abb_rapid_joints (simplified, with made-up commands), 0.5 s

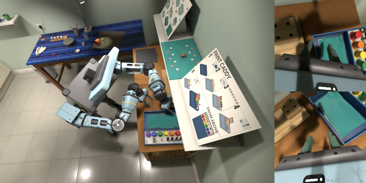R joints 114 -12 -82 92 39 -102 89, 498 159 97, 65 5 -76, 8 -100 0, 50. L joints 114 31 -74 89 52 -83 60, 690 170 96, 56 5 -83, 8 -100 0, 50. Torso joints 305. Base. Camera 749 -315 1127, -33 43 -84, 88 45 -12
T_ROB_R: MoveAbsJ [113.6,-11.9,-82.4,91.6,38.7,-102.3,89.2], v10, fine, tool0;
T_ROB_R: g_MoveTo 49.9;
T_ROB_L: MoveAbsJ [114.0,30.6,-74.3,88.6,51.8,-83.0,60.0], v10, fine, tool0;
T_ROB_L: g_MoveTo 49.8;
Set_torso [305.1];
Set_base [0.0,0.0,0.0];

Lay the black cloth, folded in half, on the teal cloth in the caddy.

T_ROB_R: MoveAbsJ [113.6,-11.9,-82.4,91.7,38.7,-102.4,89.2], v150, fine, tool0;
T_ROB_L: MoveAbsJ [114.0,30.7,-74.3,88.8,51.8,-83.1,60.1], v150, fine, tool0;
Set_base [-17.6,33.2,2.0];
